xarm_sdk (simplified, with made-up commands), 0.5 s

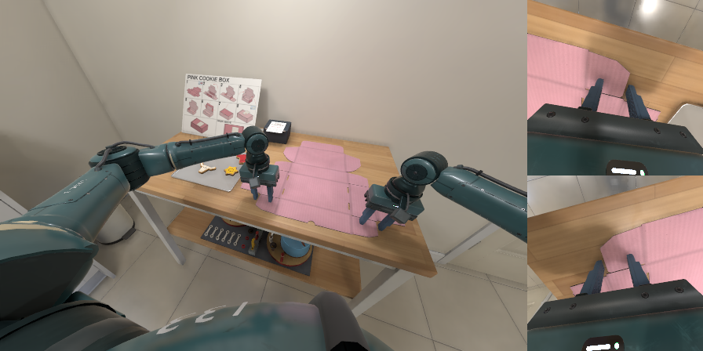R 495 -175 15, 1 10 -99, 0 99 10, 42. L 491 158 15, 0 -11 -99, -1 99 -11, 41. Base. Head 19 40. Camera 109 27 447, 73 24 -64, 32 -95 0
right.set_servo_cartesian([494.7, -175.2, 15.3, 174.0, 0.6, 179.9])
right.set_gripper_position(322)
left.set_servo_cartesian([490.6, 157.6, 15.4, -173.7, -0.1, -179.3])
left.set_gripper_position(319)
base.move(0.0, 0.0, 0.0)
head.move(18.6, 40.1)

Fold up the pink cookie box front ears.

right.set_servo_cartesian([472.6, -167.8, 18.9, 171.4, 0.4, 179.7])
right.set_gripper_position(315)
left.set_servo_cartesian([471.6, 149.4, 18.9, -171.1, 0.2, -179.8])
left.set_gripper_position(310)
base.move(0.0, 0.1, 0.0)
